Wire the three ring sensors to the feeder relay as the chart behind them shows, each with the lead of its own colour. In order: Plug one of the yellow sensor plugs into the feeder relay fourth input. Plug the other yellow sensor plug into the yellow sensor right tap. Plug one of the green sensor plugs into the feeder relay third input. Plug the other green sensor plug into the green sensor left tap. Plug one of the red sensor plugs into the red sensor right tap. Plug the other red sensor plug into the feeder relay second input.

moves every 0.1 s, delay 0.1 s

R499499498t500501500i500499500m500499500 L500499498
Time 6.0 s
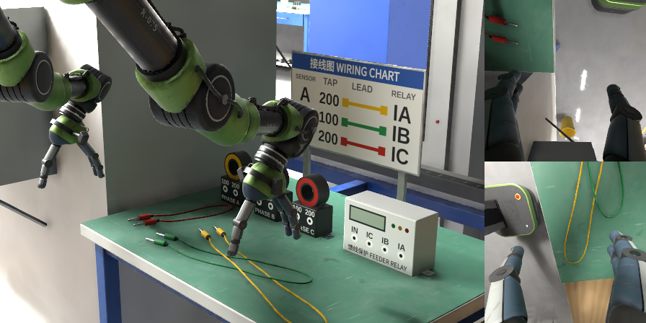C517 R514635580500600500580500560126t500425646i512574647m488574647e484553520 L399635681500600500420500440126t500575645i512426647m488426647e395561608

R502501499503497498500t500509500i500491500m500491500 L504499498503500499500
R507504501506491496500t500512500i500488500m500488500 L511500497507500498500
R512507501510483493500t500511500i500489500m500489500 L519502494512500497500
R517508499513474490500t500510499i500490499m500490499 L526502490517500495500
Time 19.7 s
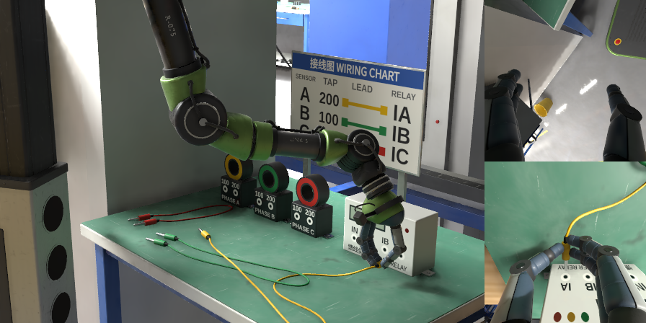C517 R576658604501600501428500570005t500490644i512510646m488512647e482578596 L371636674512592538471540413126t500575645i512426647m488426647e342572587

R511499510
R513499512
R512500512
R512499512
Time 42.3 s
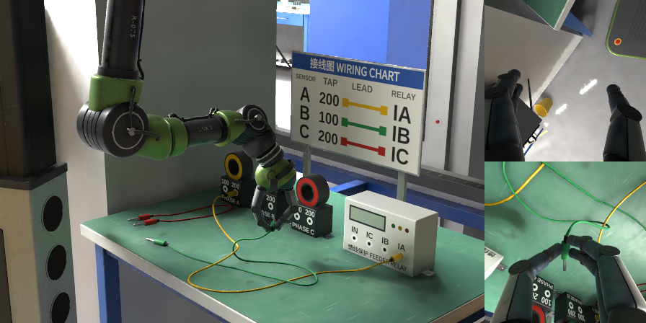C517 R523649633496600499400496506005t500489643i512511646m488511646e445578576 L371636674512592538471540413126t500575645i512426647m488426647e342572587

R563499464500530497500
R563500465500530497500
R562500465500529497500
R555500467499527498500
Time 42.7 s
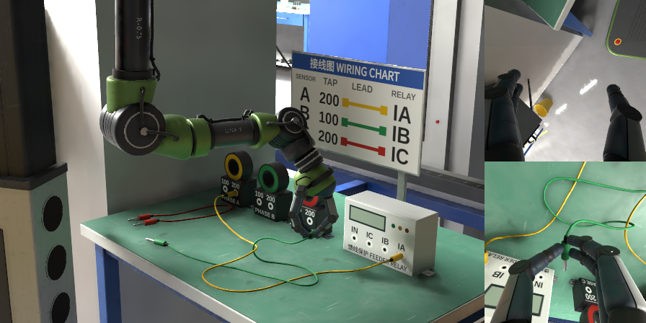C517 R544649621498600501408498540005t500489643i512511646m488511646e452580587 L371636674512592538471540413126t500575645i512426647m488426647e342572587

R547500470499523498500
R540504476499519498500
R535509484500516498500
R529516494500511499500
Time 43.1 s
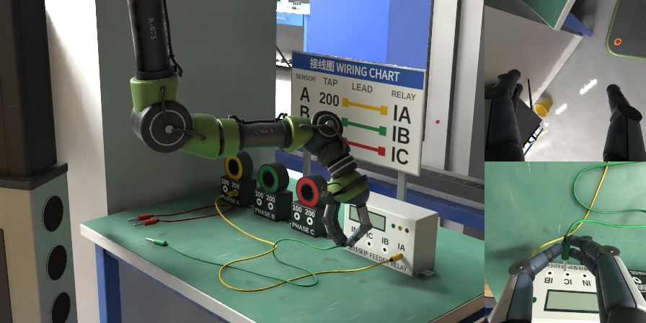C517 R560650612500600501422499563005t500489643i512511646m488511646e465580593 L371636674512592538471540413126t500575645i512426647m488426647e342572587

R524521504500507499500
R517520508499504500500
R511515508
R505508505500501500500
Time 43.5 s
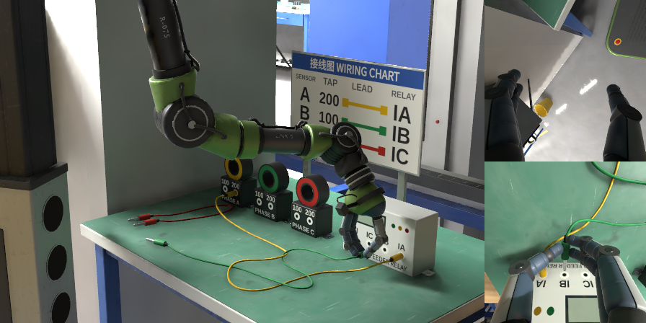C517 R568656612500600501428500569005t500489643i512511646m488511646e475579596 L371636674512592538471540413126t500575645i512426647m488426647e342572587

Rt500517492i500485494m500484493
Rt500515493i500487494m500486494
hold
hold
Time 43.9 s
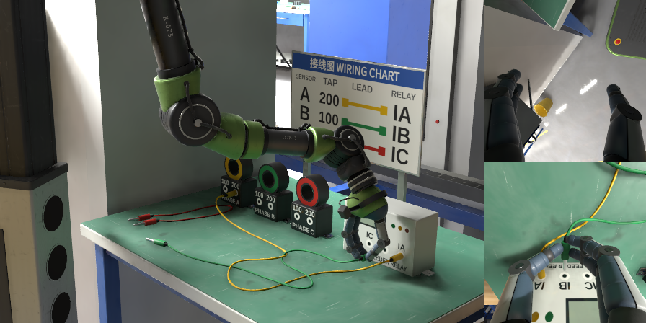C517 R569658613500600501428500570006t500489644i512511646m488511646e478579597 L371636674512592538471540413126t500575645i512426647m488426647e342572587

hold
R502499501500498499500
R505499502500496499500
R508499505
R510499508
